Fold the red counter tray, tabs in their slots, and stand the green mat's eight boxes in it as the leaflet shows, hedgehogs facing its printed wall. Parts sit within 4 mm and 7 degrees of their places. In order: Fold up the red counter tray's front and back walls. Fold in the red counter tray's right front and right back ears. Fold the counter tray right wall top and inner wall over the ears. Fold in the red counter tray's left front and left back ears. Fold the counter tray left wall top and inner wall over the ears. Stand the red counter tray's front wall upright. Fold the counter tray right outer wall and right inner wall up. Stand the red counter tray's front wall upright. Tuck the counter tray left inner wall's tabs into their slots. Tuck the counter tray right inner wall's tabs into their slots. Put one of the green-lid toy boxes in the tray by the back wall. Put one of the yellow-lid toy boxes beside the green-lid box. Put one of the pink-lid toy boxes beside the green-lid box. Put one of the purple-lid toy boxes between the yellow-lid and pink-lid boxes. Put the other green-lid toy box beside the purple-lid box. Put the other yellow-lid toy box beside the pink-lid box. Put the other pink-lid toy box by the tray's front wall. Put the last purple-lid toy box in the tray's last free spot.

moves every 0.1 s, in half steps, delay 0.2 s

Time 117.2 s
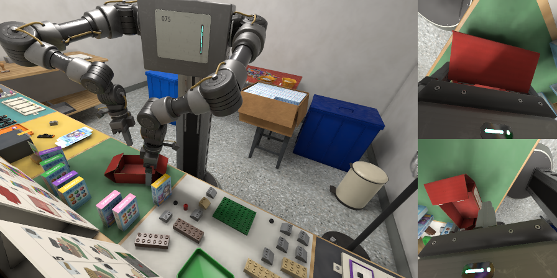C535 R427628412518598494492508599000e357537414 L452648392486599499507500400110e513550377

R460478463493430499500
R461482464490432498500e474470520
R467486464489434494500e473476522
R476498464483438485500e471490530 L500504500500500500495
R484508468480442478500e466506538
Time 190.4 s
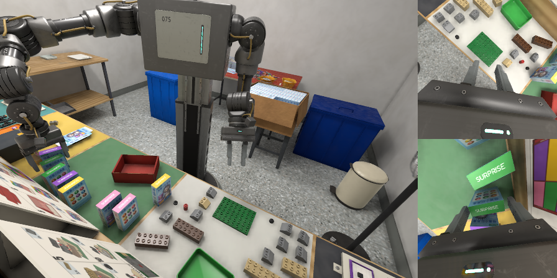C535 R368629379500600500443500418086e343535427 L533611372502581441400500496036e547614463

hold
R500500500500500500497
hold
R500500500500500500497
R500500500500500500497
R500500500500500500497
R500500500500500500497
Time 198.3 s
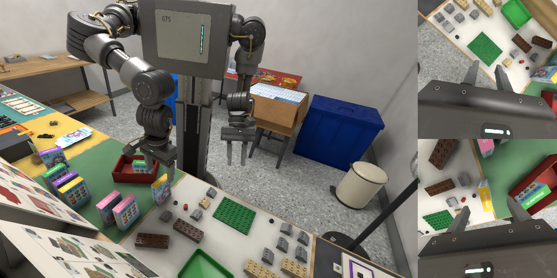C535 R469618362500600500416500554082e422525392 L533611372502581441400500496036e547613463

hold
hold
R499516498500500500461
R501532497
R499538498
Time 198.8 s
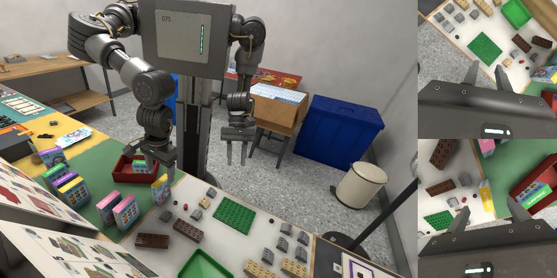C535 R470619362500600500416500555082e423525392 L533611372502581441400500496036e547613463

R499534498
R500532500
R501528502
R501518502
hold
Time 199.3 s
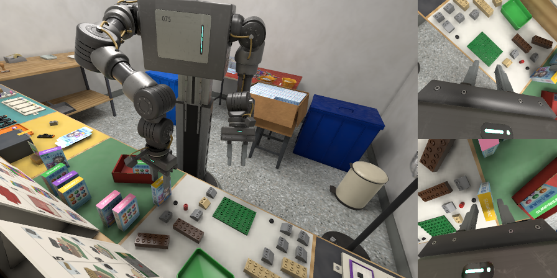C535 R470628362500600501416500555043e425531393 L533611372502581441400500496036e547613463

R500500500
hold
R500500500500500500497
R500500500
hold
R500500500500500500497
hold
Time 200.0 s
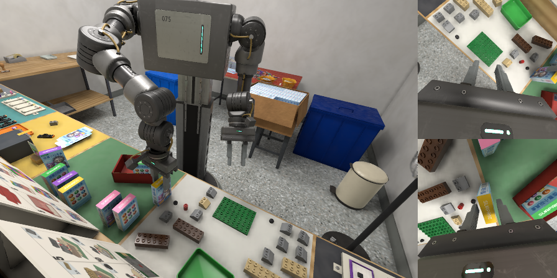C535 R470629361500600500416500555040e426533393 L533611372502581441400500496036e547614463

R500500500500500500497
hold
R501498502500500500497
hold
R498500501500500500497
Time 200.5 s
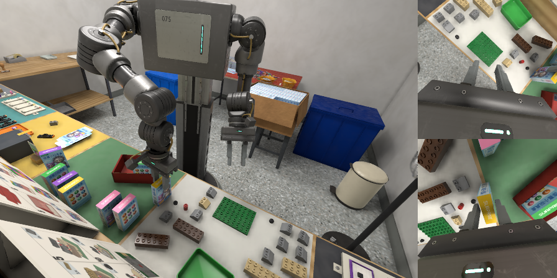C535 R470629361500600500416500555034e426533393 L533611372502581441400500496036e547613463

hold
R500500500500500500497
hold
R500500500500500500497
hold
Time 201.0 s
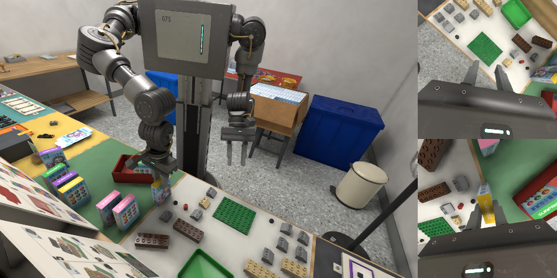C535 R470629362500600500416500555025e426533393 L533611372502581441400500496036e547613463

R500500500500500500497
R500496500
R500482500500500500497
R500466500
R500452500
R498440501
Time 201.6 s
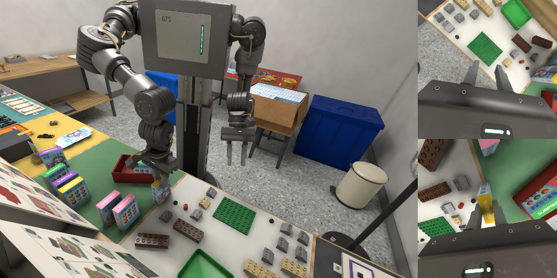C535 R470628362500600500416500555024e425532393 L533611372502581441400500496036e547614463

R494422502500494500500
R487410505500482500500e477414497
R472420516500456500500e465410500
R456438525500432500500e451426503
R447466529500420500500e441450505
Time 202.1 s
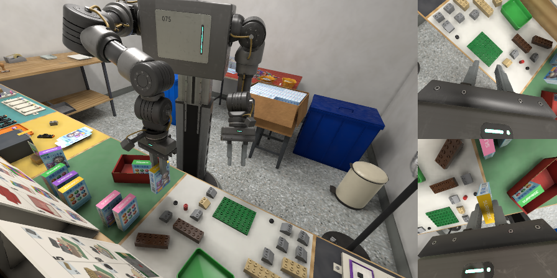C535 R469610362500600500413500550024e421518392 L533611372502581441400500496036e547613463

R444486528502416499500e449464507
R446496527502416499500e449478507
R447498529500416500500e445484508
R448498531500414500500e450478510
R445500530501414502500
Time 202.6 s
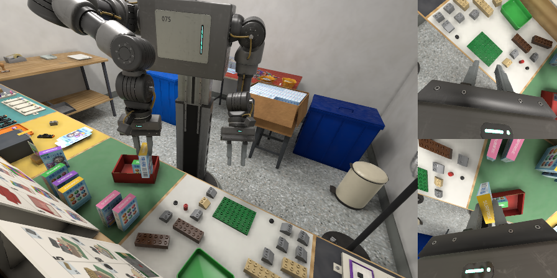C535 R456602369500600500402500482024e407504393 L533611372502581441400500496036e547614463

R445500530502416499500
R447500529502416499500
R447500529500414500500
R449500528500416500500
R453502527500426500500
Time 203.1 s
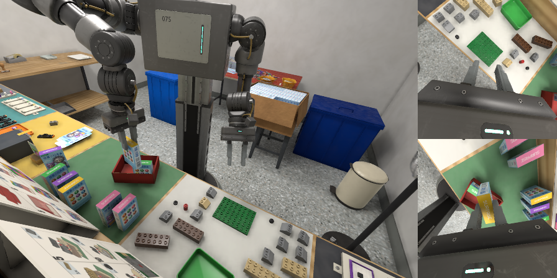C535 R441601377500600500443500418024e393499396 L533611372502581441400500496036e547614463

R459504522500438500500
R475504513503460501500
R487502505503480501500
R496500502500492500500
hold
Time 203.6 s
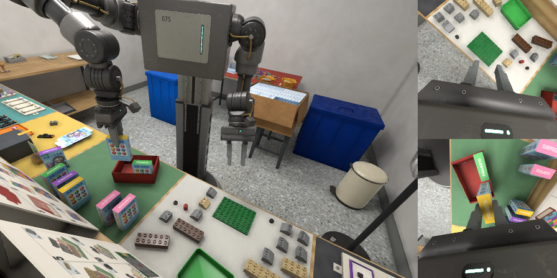C535 R430602383500600500501500400024e384496400 L532611372502581441400500496036e547614463

hold
hold
R502522499
R506544498e514530487
R507556497
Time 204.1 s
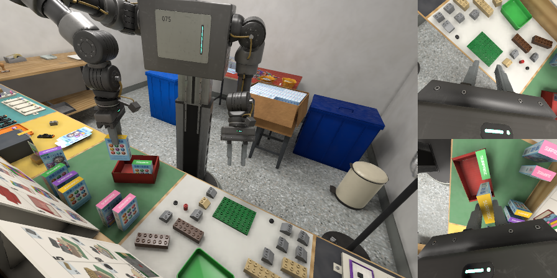C535 R430602383500600500504500400024e384495400 L533611372502581441400500496036e547614463

R508550494
R506548498
R502546499e501548493
R499550498e494562496
R498554496e488566498
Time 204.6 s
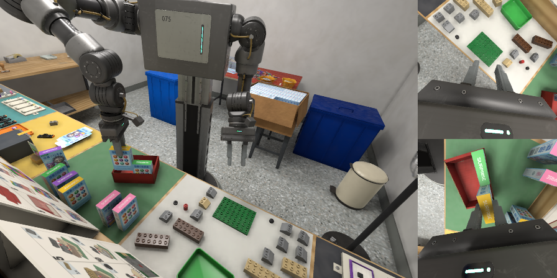C535 R431615382500600500504500400024e387505397 L533611372502581441400500496036e547613463

R499550498e491562499
R499540498e494546502
R500524500e498528501
hold
R500502500
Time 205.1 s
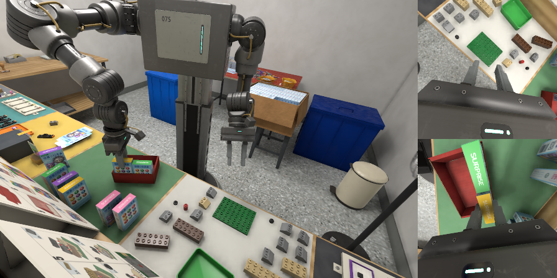C535 R431628381500600500504500400024e385520396 L533611372502581441400500496036e547613463

hold
hold
R500500500500500500540
R500500500500500500540
R500500500500500500540
R500500500500500500540
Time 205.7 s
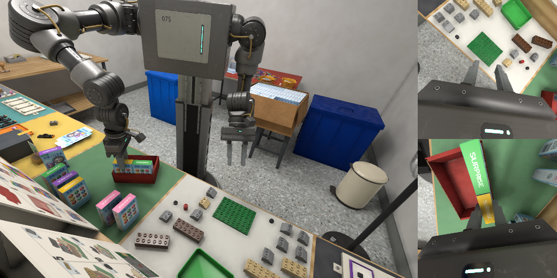C535 R431629382500600500504500400024e385522396 L533611372502581441400500496036e547614463

R500500500500500500540
R500500500500500500529
hold
hold
R500496500
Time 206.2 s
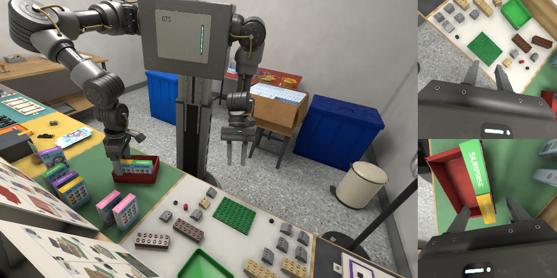C535 R431629382500600500504500400086e385522396 L533611372502581441400500496036e547614463

R500482500
R501464497
R507450482500506500500
R515450459500516500500
R528468423500526500500
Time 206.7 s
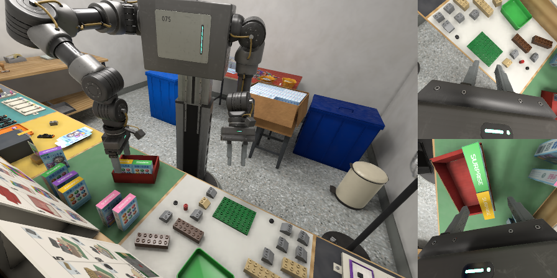C535 R431624381500600500504500400086e385519396 L533611372502581441400500496036e547614463

R539490397500536500500
R544500384500540500500
R544500384500540500500
R540500394498536501500
R533500410498530501500
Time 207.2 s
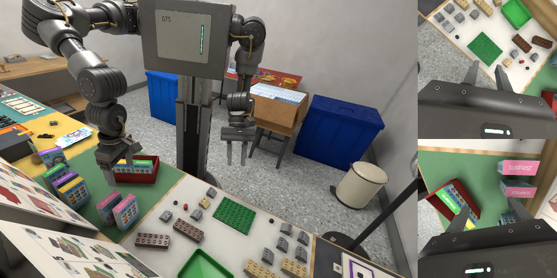C535 R440619357500600501475501403086e398517393 L533611372502581441400500496036e547614463

R524500438498522501500
R514500461498514501500
R507502480
R502500488498502501500
hold
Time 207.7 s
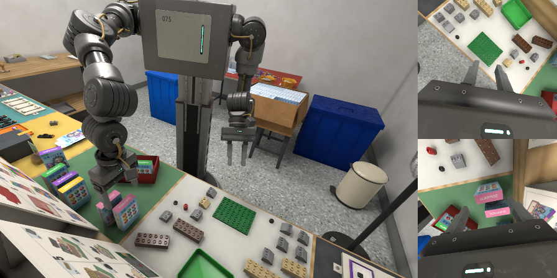C535 R447618340500600501455501411086e422525392 L533611372502581441400500496036e547614463

hold
hold
hold
R500518500
R500534500
R500538500500498500500
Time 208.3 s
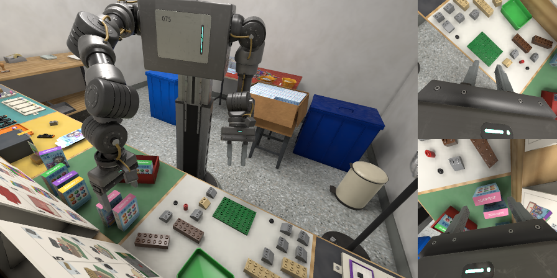C535 R447619339500600500455500411086e424525392 L533611372502581441400500496036e547614463

R499532498
R500530500
R502526499
R500518500
hold
